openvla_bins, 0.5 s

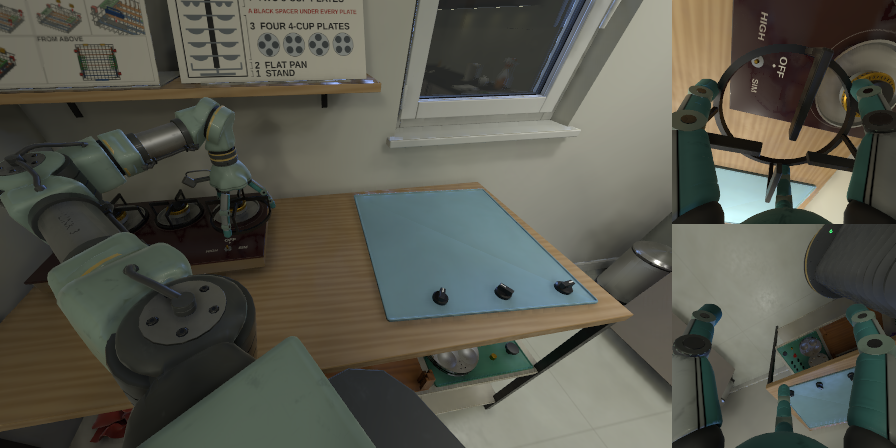R 456 278 68, 0 76 64, -64 -50 59, 142, tips 0 -82 147, 71 41 147, -71 41 147. L -258 -32 667, 0 77 64, -82 -37 44, 142, tips 0 85 145, 73 -41 145, -73 -42 145. Base. Head 51 40. Camera 558, 1 -76 -64

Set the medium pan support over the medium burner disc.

129 127 129 128 127 129 255 128 128 128 128 128 128 128 128 128 129 128 129 128 127 129 247 128 128 128 128 128 128 128 128 128 129 127 128 128 128
